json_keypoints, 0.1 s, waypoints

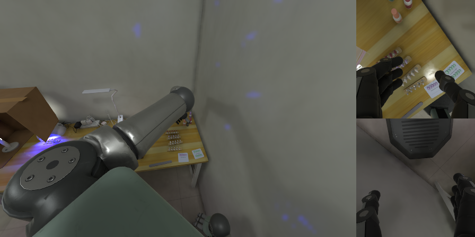R 254 -52 779, 0 0 -100, 0 100 0, 126, tips 0 -75 145, 23 74 147, 0 74 147, -23 74 147. L 678 417 956, 19 -1 -98, 2 -100 2, 58, tips 0 45 145, 23 -31 147, 0 -31 147, -23 -31 147. Camera 121 50 1634, 58 43 -69, 60 -80 0
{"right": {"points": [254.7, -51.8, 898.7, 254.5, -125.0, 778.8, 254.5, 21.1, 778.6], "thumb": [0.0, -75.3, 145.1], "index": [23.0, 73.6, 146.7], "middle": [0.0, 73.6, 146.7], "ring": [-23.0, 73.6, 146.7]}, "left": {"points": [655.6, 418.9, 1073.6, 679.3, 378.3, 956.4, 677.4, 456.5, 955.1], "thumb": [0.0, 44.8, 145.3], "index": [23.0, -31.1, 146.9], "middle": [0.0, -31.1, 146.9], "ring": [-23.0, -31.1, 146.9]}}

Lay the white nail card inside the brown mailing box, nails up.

{"right": {"points": [254.7, -51.3, 899.3, 254.7, -124.5, 779.4, 254.6, 21.6, 779.2]}, "left": {"points": [663.9, 418.4, 1071.1, 688.1, 387.5, 953.9, 686.7, 446.5, 952.9], "thumb": [0.0, 34.8, 145.3], "index": [23.0, -19.1, 147.0], "middle": [0.0, -19.1, 147.0], "ring": [-23.0, -19.1, 147.0]}}
